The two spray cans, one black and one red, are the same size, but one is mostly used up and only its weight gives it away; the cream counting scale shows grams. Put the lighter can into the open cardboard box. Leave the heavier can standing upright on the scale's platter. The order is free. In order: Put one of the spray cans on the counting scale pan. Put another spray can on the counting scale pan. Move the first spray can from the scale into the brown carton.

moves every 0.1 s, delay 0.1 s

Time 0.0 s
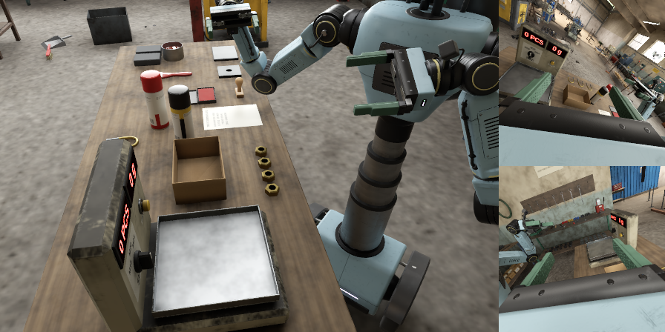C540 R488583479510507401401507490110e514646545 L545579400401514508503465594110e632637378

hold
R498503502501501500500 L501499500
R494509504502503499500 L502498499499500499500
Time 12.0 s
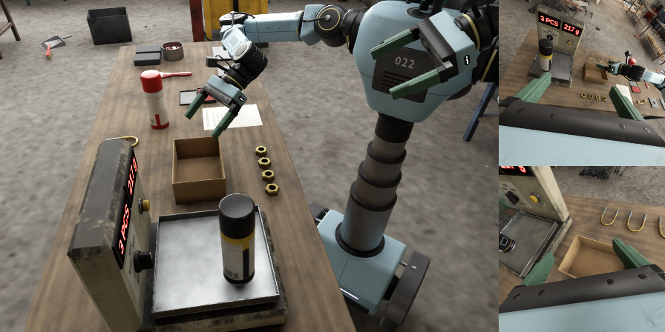C540 R465631443440560448434500576110e487603543 L556571395414551505496484599110e630607364

R478501550500508501500
R477500550500508500500
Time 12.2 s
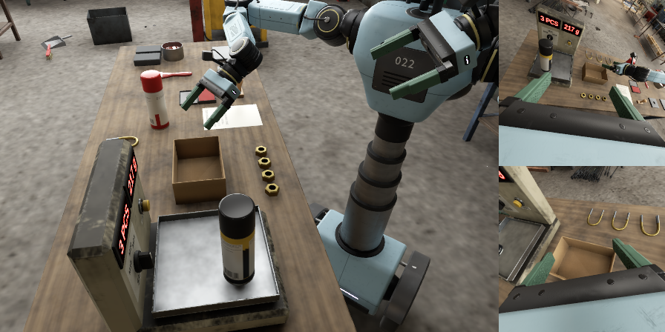C540 R460631454436560451439500580110e490590552 L556571395414551505496484599110e630607364

R477500550500508500500e527451522
R477500550500508501500
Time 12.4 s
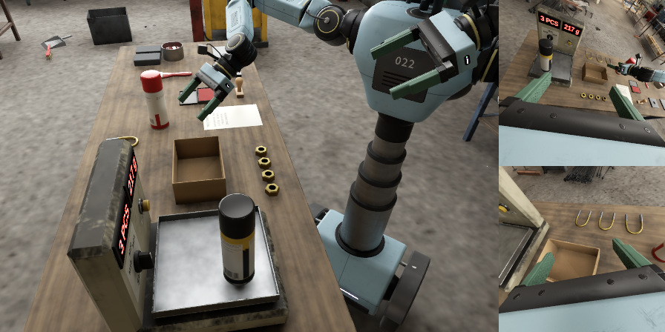C540 R456631465434560455444500583110e496576559 L556571395414551505496484599110e630607364

R478501551500508500500
R478501551500508500500
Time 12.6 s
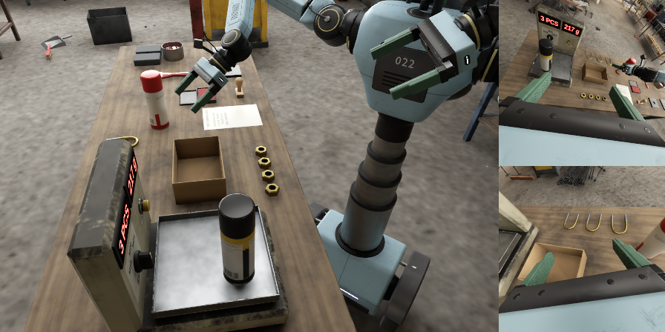C540 R451631476431560459449500586110e502567563 L556571395414551505496484599110e630607364

R479501551500507500500
R479501551501506500500e524493516
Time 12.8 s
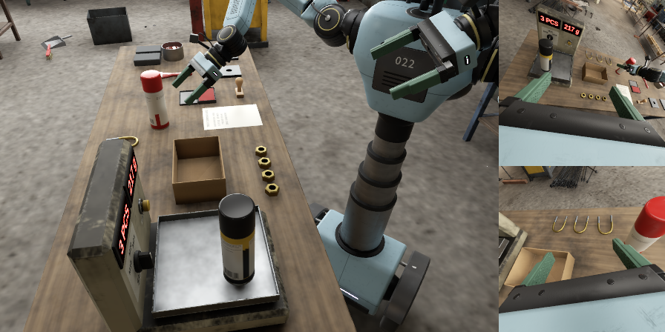C540 R446632487429560463454501589110e508561566 L556571395414551505496484599110e630607364

R480501551501506500500e524503520
R481501550500506500500e523508520
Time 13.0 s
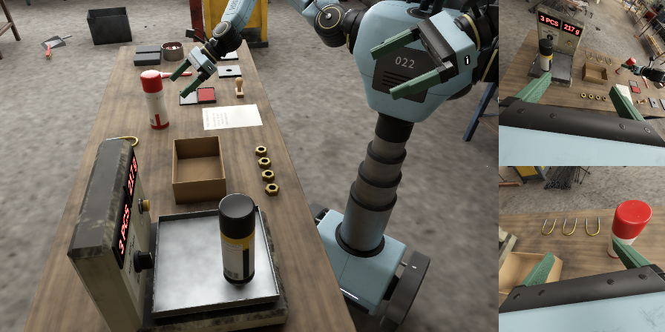C540 R441632499428560467458500591110e513559570 L556571395414551505496484599110e630607364

R483501547500505500500e521510517
R485501541501504500500e518509514
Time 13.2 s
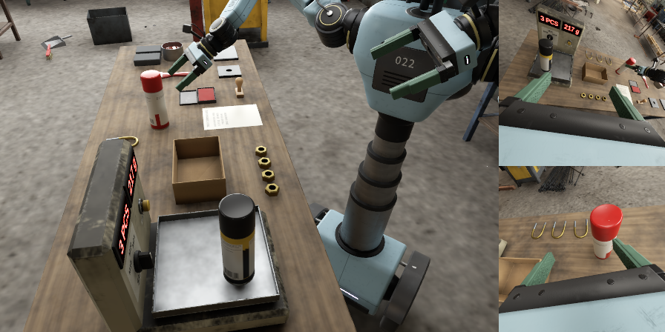C540 R437632510426560470462501593110e519561574 L556571395414551505496484599110e630607364

R489501530e511505508
R493501518500501500500e505500503
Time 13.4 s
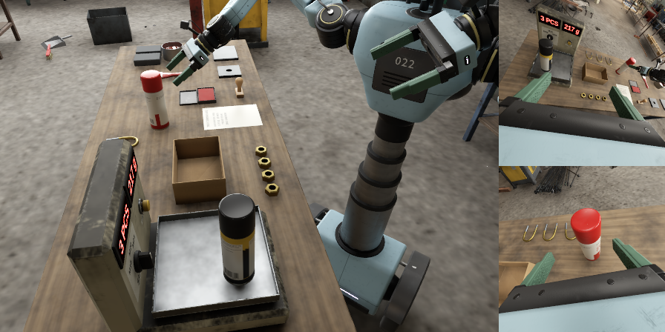C540 R434632518425560472465500594110e523563578 L556571395414551505496484599110e630607364

R497500508
hold
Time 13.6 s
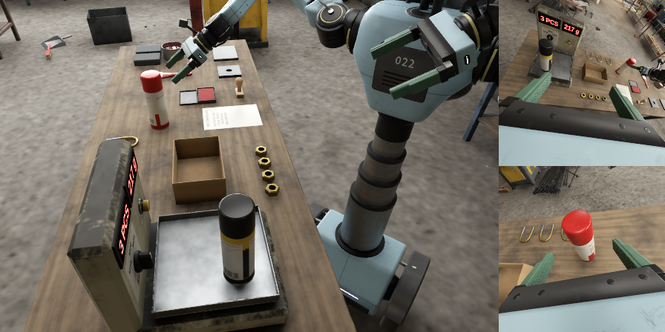C540 R433633521425560472465500594110e524563578 L556571395414551505496484599110e630607364

R500500500
hold
R499501499
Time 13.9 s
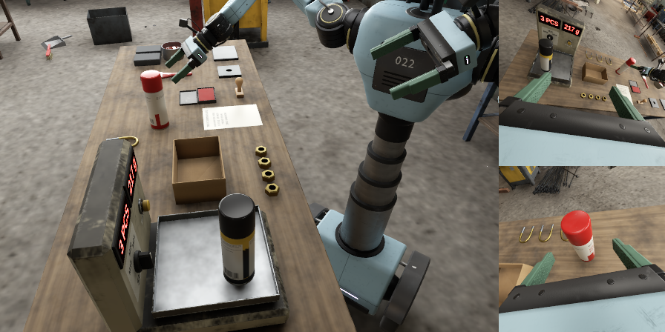C540 R433632521425560472465500594110e524563578 L556571395414551505496484599110e630607364

R495505497
R489511495
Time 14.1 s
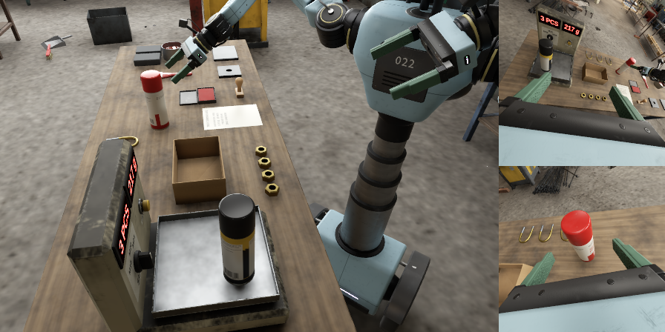C540 R433633521425560472465500594110e524563578 L556571395414551505496484599110e630607364

R479521491500501500500
R471527487
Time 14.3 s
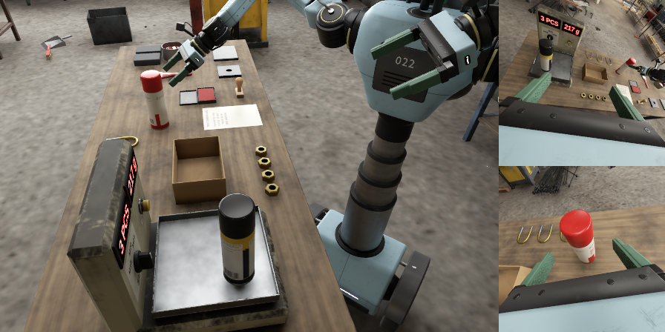C540 R430636520425560472465500594110e521565578 L556571395414551505496484599110e630607364

R471528486
R475524488
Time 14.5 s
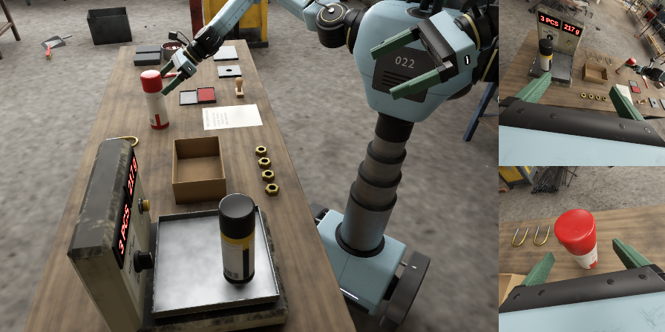C540 R423643517425560472466500594110e515571575 L556571395414551505496484599110e630607364

R482517492
R489510495
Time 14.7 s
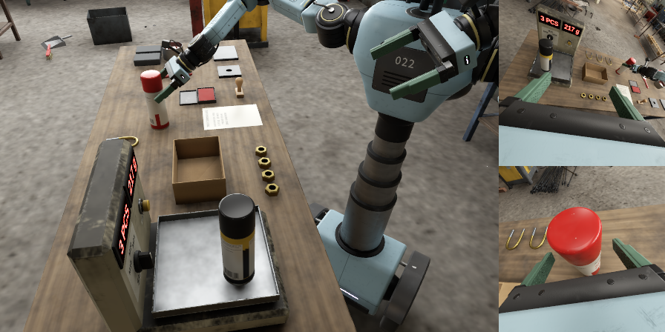C540 R418648514425560472466500594110e509576572 L556571395414551505496484599110e630607364

R495505498
R499501499
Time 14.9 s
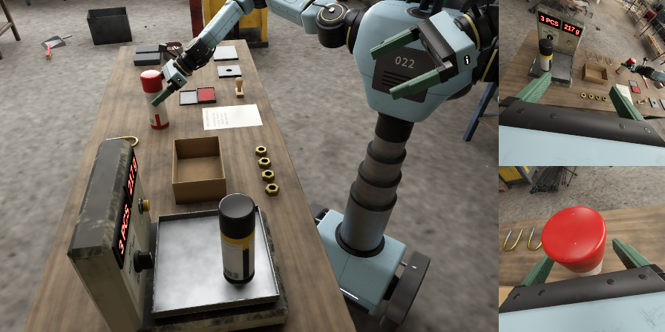C540 R416649513425560472466500594110e506578571 L556571395414551505496484599110e630607364

hold
R500499500500501500460
R500500500500501500460
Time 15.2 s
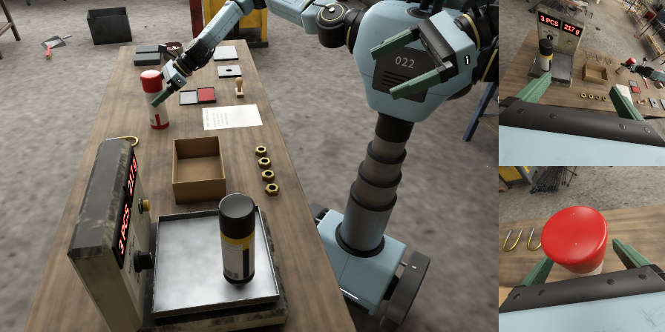C540 R416650513425560473466500594110e506579570 L556571395414551505496484599110e630607364

R500500500500500500460
R500500500500500500466
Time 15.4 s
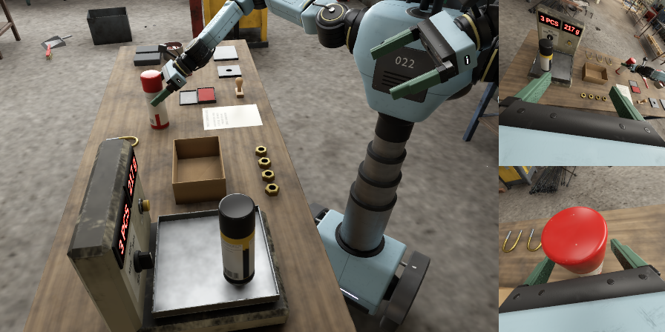C540 R416649513425560473466500594096e506579570 L556571395414551505496484599110e630607364

hold
hold
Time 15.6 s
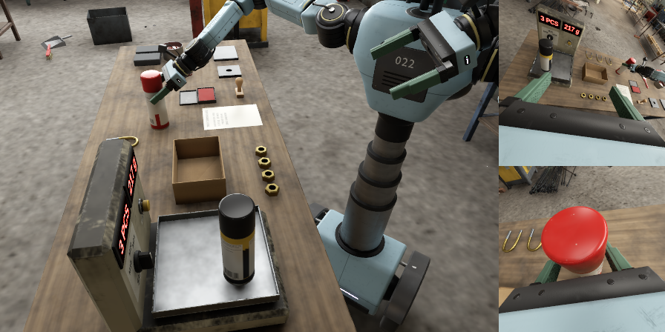C540 R416649513425560473466500594069e506579570 L556571395414551505496484599110e630607364

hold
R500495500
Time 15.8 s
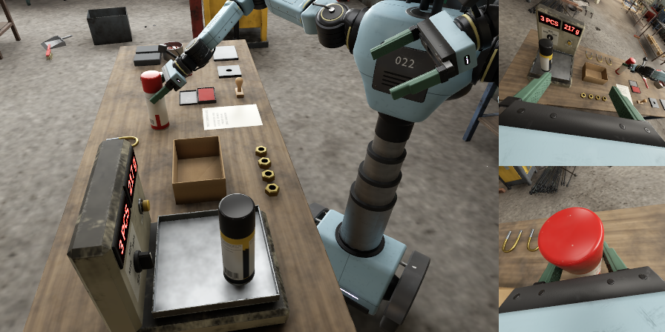C540 R416649513425560473466500594065e506579570 L556571395414551505496484599110e630607364

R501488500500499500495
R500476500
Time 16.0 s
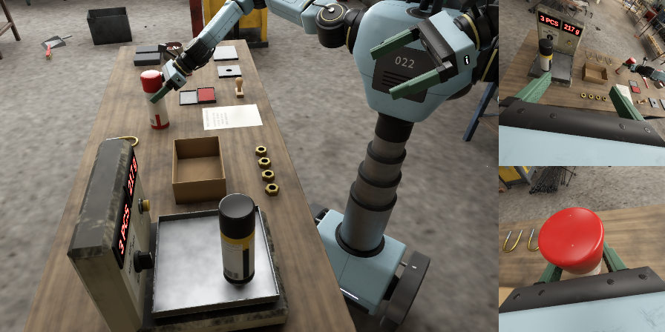C540 R416648513425560473466500594065e506579570 L556571395414551505496484599110e630607364

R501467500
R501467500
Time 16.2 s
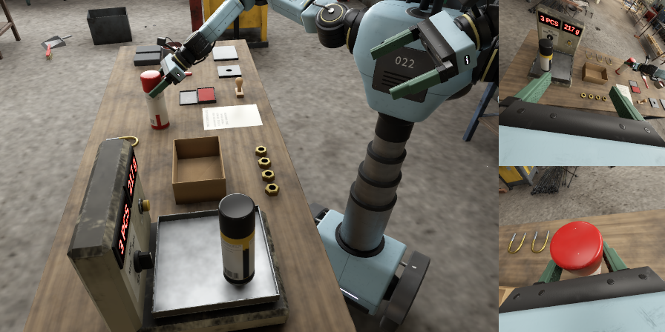C540 R416642513425560473466500594066e507576571 L556571395414551505496484599110e630607364

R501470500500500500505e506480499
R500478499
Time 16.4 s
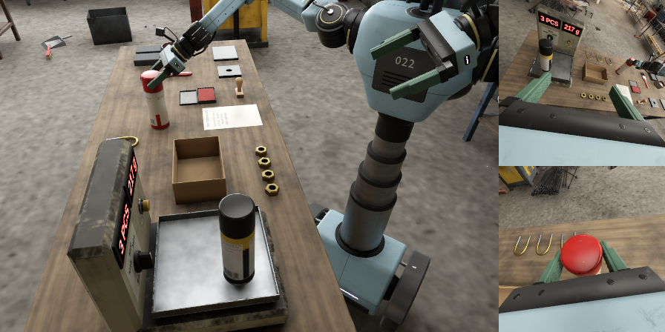C540 R416635514425560473466500594067e509572571 L556571395414551505496484599110e630607364

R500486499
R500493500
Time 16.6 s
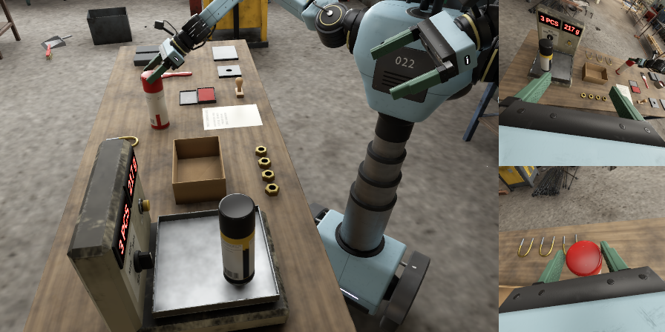C540 R416631513425560473466500594068e510568571 L556571395414551505496484599110e630607364

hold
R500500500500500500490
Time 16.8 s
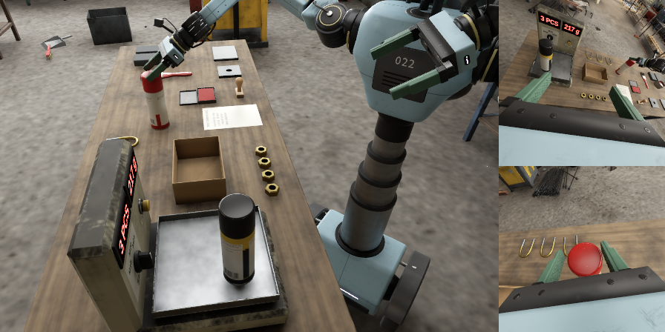C540 R416629513425560473466500594068e511567571 L556571395414551505496484599110e630607364

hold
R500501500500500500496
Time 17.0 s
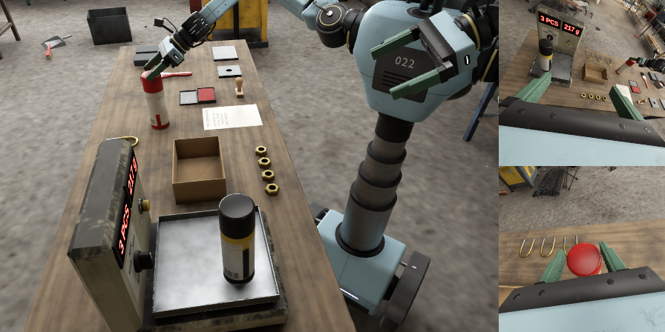C540 R416629513425560473466500594064e511567571 L556571395414551505496484599110e630607364

hold
hold
R500501499500500500526
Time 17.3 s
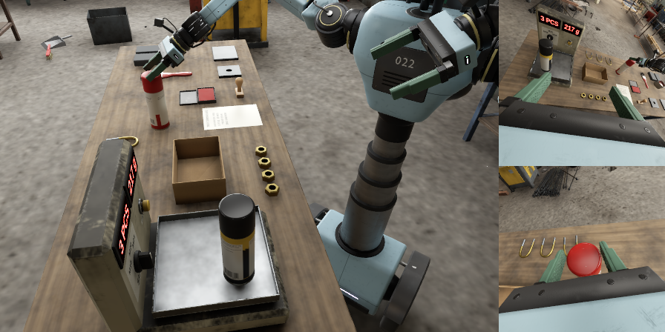C540 R416629513424560473466500594064e511567571 L556571395414551505496484599110e630607364

hold
hold
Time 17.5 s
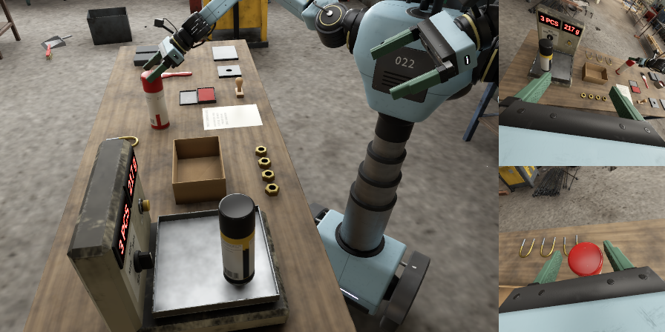C540 R416630513425560473466500594085e511567571 L556571395414551505496484599110e630607364

hold
R500502501500499500500
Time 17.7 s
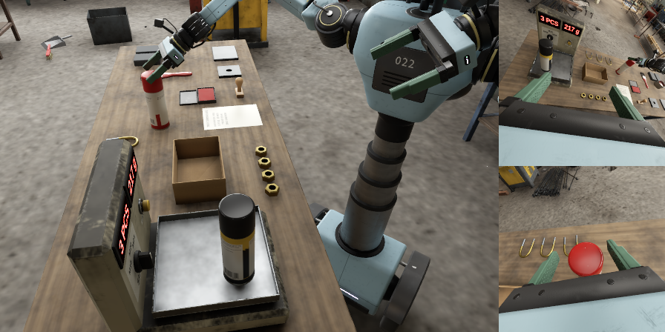C540 R416630513425560473466500594090e511567571 L556571395414551505496484599110e630607364

R500505501500496500500
R499510500500492500500
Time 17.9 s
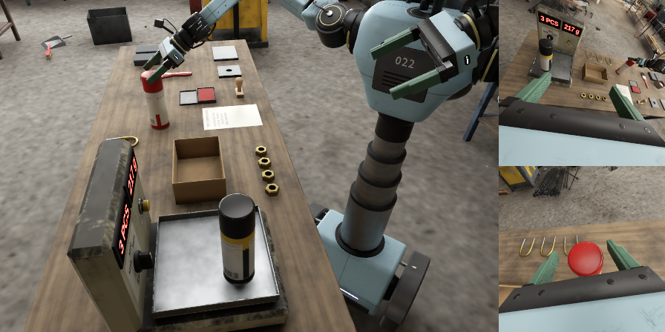C540 R416630513425560472465500594090e511567571 L556571395414551505496484599110e630607364

R499515498500487500500
R500517497500484500500
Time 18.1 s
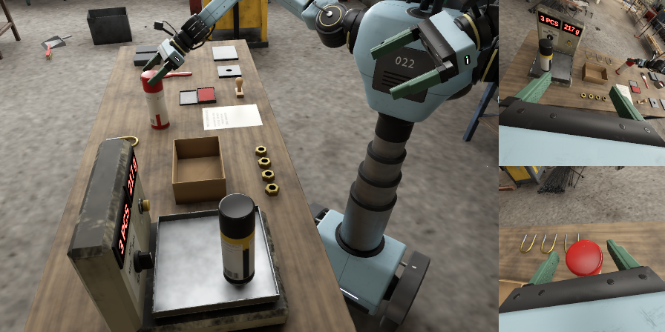C540 R416633513427560466458500591090e510567571 L556571395414551505496484599110e630607364

R500515498501482500500
R500513498501482501500
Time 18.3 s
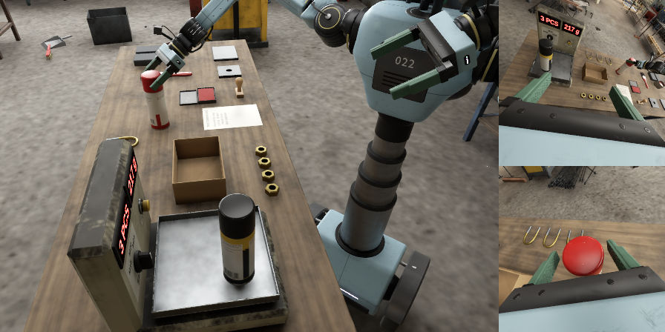C540 R416637513432560457446500584090e508565568 L556571395414551505496484599110e630607364

R500513496500482501500e483492478
R501515497499482500500
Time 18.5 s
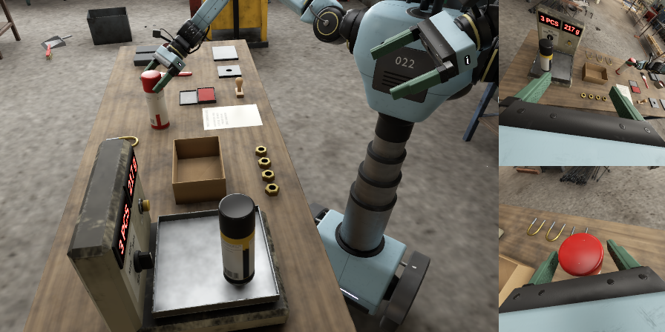C540 R416639512439560449435499576090e505559562 L556571395414551505496484599110e630607364

R502515498500482500500
R502515498500483500500
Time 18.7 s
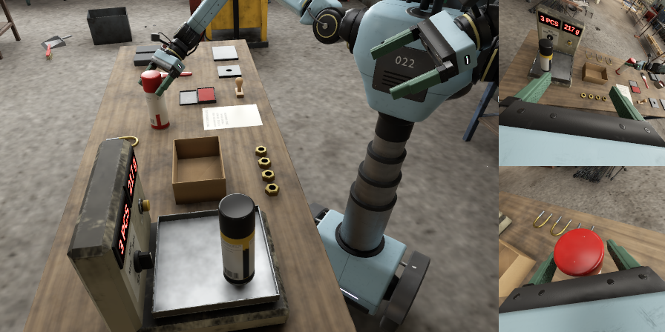C540 R416643512447560440425500566090e501560558 L556571395414551505496484599110e631607364

R501514498500485500500
R501513500500489500500
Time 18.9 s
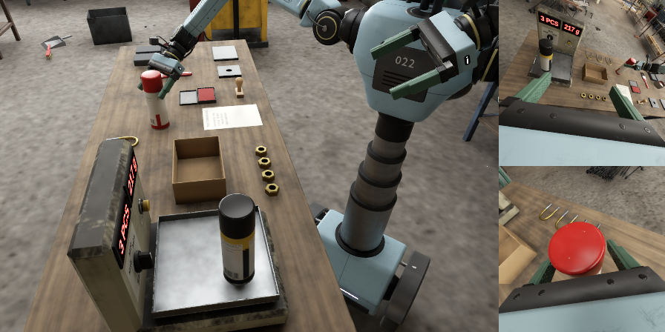C540 R417646512455560434417500556090e498563556 L556571395414551505496484599110e631607364

R501510501500493500500
R501506500500496500500
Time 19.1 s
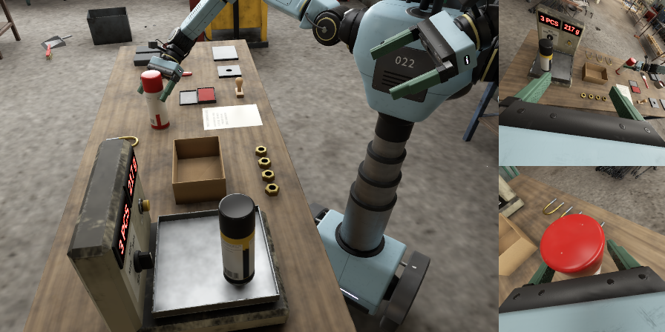C540 R417649512460560431413500550090e496566555 L556571395414551505496484599110e631607364

hold
hold
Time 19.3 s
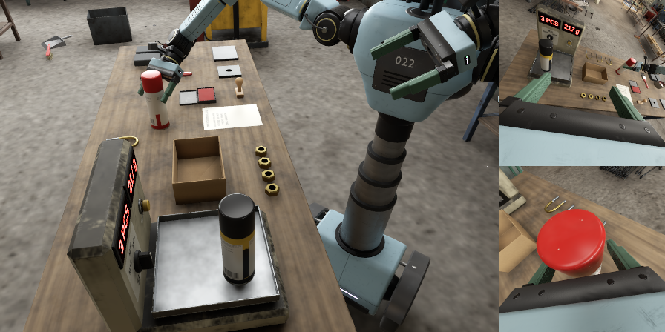C540 R417650512462560430412500548090e495568555 L556571395414551505496484599110e631607364

R499499500500500500467
hold
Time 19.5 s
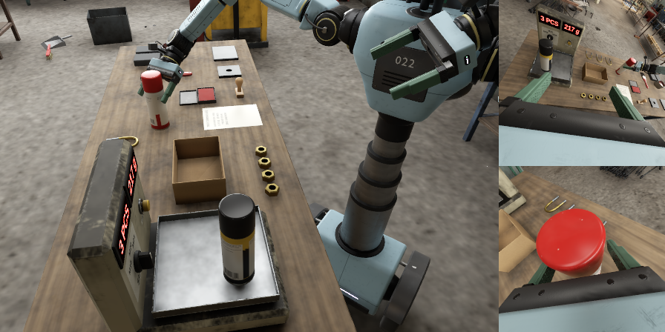C540 R417650512462560430412500548090e495568555 L556571395414551505496484599110e631607364

R500500500
hold
